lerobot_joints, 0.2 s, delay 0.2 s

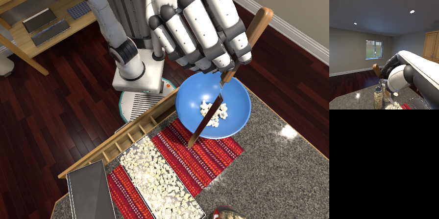R joints -55 -17 80 -47 55 51, 432 413 640, 38 64 -67, 88 -2 48, 11, tips 21 54 176, 31 88 179, 5 84 178, -18 78 173, -39 81 155. Torso joints 499. Camera 632 338 868, -34 -10 -93, -12 99 -7
{"j1.pos": -55.0, "j2.pos": -16.7, "j3.pos": 80.3, "j4.pos": -47.1, "j5.pos": 54.9, "j6.pos": 51.1, "grip.pos": 8, "thumb_x.pos": 21.0, "thumb_y.pos": 53.5, "thumb_z.pos": 176.0, "index_x.pos": 31.1, "index_y.pos": 88.0, "index_z.pos": 179.5, "middle_x.pos": 4.9, "middle_y.pos": 84.2, "middle_z.pos": 178.4, "ring_x.pos": -17.6, "ring_y.pos": 77.6, "ring_z.pos": 172.8, "little_x.pos": -39.0, "little_y.pos": 80.6, "little_z.pos": 155.0, "t1.pos": 499.3}

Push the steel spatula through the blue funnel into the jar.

{"j1.pos": -57.3, "j2.pos": -11.3, "j3.pos": 71.9, "j4.pos": -43.0, "j5.pos": 69.4, "j6.pos": 53.9, "grip.pos": 0, "thumb_x.pos": 25.0, "thumb_y.pos": 88.5, "thumb_z.pos": 161.0, "index_x.pos": 28.8, "index_y.pos": 61.9, "index_z.pos": 169.6, "middle_x.pos": 6.1, "middle_y.pos": 72.1, "middle_z.pos": 172.9, "ring_x.pos": -17.6, "ring_y.pos": 77.6, "ring_z.pos": 172.8, "little_x.pos": -39.0, "little_y.pos": 80.6, "little_z.pos": 155.0, "t1.pos": 499.3}
